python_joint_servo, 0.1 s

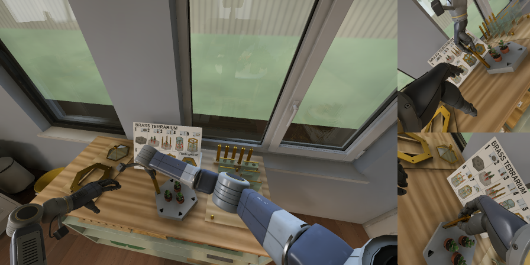R joints -25 60 -54 42 25 -67 47, 545 179 173, -15 -4 -99, 95 26 -15, 5, tips 15 36 125, 24 56 126, 6 55 125, -10 42 56, -22 42 51. L joints 86 23 -51 84 72 -82 -75, 446 355 174, 26 -22 -94, -72 60 -34, 96, tips 15 12 123, 21 -106 124, 4 -106 125, -13 -107 122, -28 -104 102. Torso joints 733. Base. Camera 118 -5 802, 75 -7 -66, -9 -100 0
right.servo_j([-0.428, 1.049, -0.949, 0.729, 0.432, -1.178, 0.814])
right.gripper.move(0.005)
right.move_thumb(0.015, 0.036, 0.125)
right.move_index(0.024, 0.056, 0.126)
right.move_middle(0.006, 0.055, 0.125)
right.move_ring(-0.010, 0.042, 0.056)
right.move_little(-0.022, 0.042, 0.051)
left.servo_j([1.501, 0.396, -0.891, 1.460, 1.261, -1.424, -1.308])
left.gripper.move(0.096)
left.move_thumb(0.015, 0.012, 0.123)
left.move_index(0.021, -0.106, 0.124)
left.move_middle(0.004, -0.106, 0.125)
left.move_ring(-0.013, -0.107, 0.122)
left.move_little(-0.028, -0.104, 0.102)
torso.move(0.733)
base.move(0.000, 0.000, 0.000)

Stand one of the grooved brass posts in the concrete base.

right.servo_j([-0.398, 1.012, -0.969, 0.808, 0.389, -1.180, 0.856])
right.gripper.move(0.000)
right.move_thumb(0.016, 0.047, 0.121)
right.move_index(0.022, 0.049, 0.123)
right.move_middle(0.006, 0.050, 0.123)
right.move_ring(-0.010, 0.042, 0.057)
right.move_little(-0.021, 0.041, 0.051)
